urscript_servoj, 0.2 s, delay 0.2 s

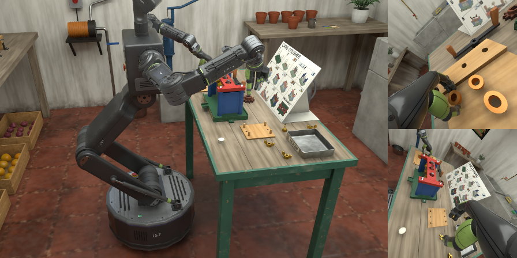R joints -46 96 71 88 121 -90 -42, 395 -440 1060, -2 0 -100, 61 80 -1, 44, tips 15 17 124, 24 77 125, 6 76 125, -10 40 66, -21 39 60. L joints 107 83 -123 127 52 -51 56, 415 322 836, -1 0 -100, -100 6 1, 36, tips 15 -21 124, 24 -71 125, 6 -72 125, -10 -40 67, -21 -40 59. Torso joints 340. Base. Camera -100 -1620 1615, 19 84 -50, 98 -22 0
servoj([-0.7964, 1.6736, 1.2421, 1.5440, 2.1039, -1.5643, -0.7318]) # right
rq_move(137) # right
set_thumb([0.015, 0.017, 0.124]) # right
set_index([0.024, 0.077, 0.125]) # right
set_middle([0.006, 0.076, 0.125]) # right
set_ring([-0.010, 0.040, 0.066]) # right
set_little([-0.021, 0.039, 0.060]) # right
servoj([1.8670, 1.4411, -2.1397, 2.2223, 0.9035, -0.8934, 0.9728]) # left
rq_move(160) # left
set_thumb([0.015, -0.021, 0.124]) # left
set_index([0.024, -0.071, 0.125]) # left
set_middle([0.006, -0.072, 0.125]) # left
set_ring([-0.010, -0.040, 0.067]) # left
set_little([-0.021, -0.040, 0.059]) # left
set_torso([0.340])
set_base([0.000, 0.000, 0.0000])

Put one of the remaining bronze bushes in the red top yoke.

rq_move(136) # right
set_index([0.024, 0.076, 0.125]) # right
set_middle([0.006, 0.077, 0.126]) # right
set_ring([-0.010, 0.039, 0.066]) # right
set_little([-0.020, 0.039, 0.060]) # right
rq_move(210) # left
set_thumb([0.015, -0.024, 0.124]) # left
set_index([0.024, -0.068, 0.125]) # left
set_middle([0.006, -0.069, 0.125]) # left
set_ring([-0.010, -0.040, 0.066]) # left
